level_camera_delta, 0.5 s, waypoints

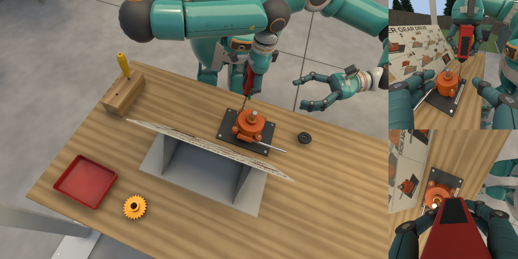R 196 525 467, 4 100 1, -4 -1 100, 35, tips 0 -26 145, 12 26 146, -12 26 146. L 354 524 437, -95 31 -3, -3 0 100, 70, tips 0 44 145, 12 -42 146, -12 -43 147. Base. Camera 727, 3 87 50, 100 -3 0

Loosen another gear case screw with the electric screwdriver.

R499513500501500501485t500531487i500474492m500475492 L500500499500500500501i500501500m500499500 B500500500
